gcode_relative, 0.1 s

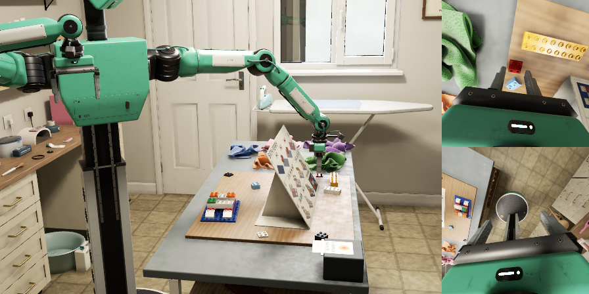R 403 -130 1348, 0 0 -100, 0 -100 0, 110. L 162 897 891, 0 0 -100, 84 -55 0, 42. Base. Camera 1979 -308 1604, -89 36 -27, 39 92 -3

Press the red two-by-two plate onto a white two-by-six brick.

T1 G91 G1 X0.0 Y-0.4 Z0.0
T2 G91 G1 X-1.0 Y-0.2 Z-8.2
